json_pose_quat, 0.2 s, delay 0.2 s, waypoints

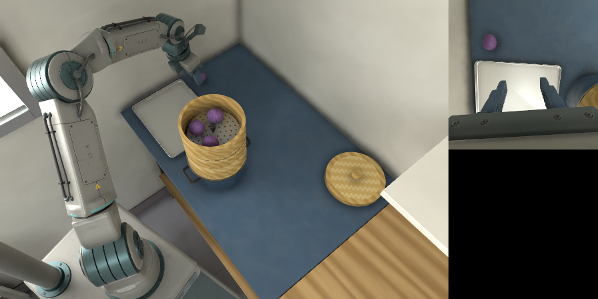R 617 239 180, 21 -4 -98, -15 -99 1, 54. Camera 67 -350 1042, 38 34 -86, 59 -81 -5
{"arm": {"position": [0.617, 0.239, 0.180], "rotation": [0.010, 0.992, -0.074, 0.105], "gripper": 0.054}}

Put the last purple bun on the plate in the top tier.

{"arm": {"position": [0.645, 0.257, 0.155], "rotation": [-0.007, 0.988, 0.072, 0.138]}}
